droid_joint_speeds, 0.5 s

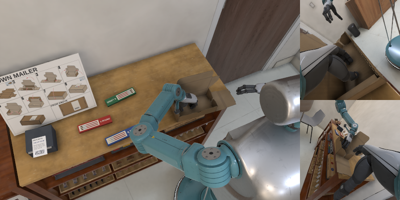R joints -22 60 2 123 103 -39 -62, 335 -239 886, 19 34 -92, 45 80 39, 96, tips 15 -30 113, 21 123 112, 4 122 114. L joints 59 30 -76 87 86 -56 -49, 434 54 817, 0 0 -100, 8 100 0, 37, tips 17 -19 124, 21 -71 124, 4 -72 125. Torso joints 326. Base. Camera -40 516 1964, 45 -23 -87, -40 -91 3

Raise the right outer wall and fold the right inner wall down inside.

[-0.23, -0.52, 0.06, -0.33, 0.31, -0.15, -0.89, 0.00, 0.004, -0.003, -0.002, 0.000, 0.000, 0.000, 0.000, 0.008, -0.007, 0.00, 0.00, 0.00, -0.01, 0.00, 0.00, 0.00, 0.77, 0.000, 0.000, 0.000, 0.000, 0.000, 0.000, 0.000, 0.000, 0.000, 0.001, 0.000, 0.000, 0.000]
